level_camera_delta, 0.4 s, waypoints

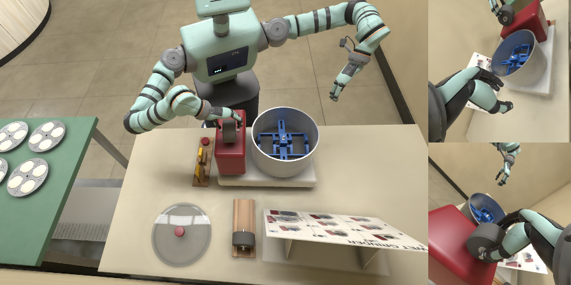R -38 671 482, 18 98 0, 98 -18 -3, 57, tips 13 4 104, 18 74 105, 4 74 105. L 354 681 593, 4 100 -4, 67 0 74, 37, tips 13 -14 104, 18 -64 105, 3 -64 106. Base. Camera 985, -11 84 52, 99 13 0

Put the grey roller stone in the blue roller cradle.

R500499496500500500501t500500500i500500500m500501500 L500500500500500500501t500500500i500500500m500501500 B500500500
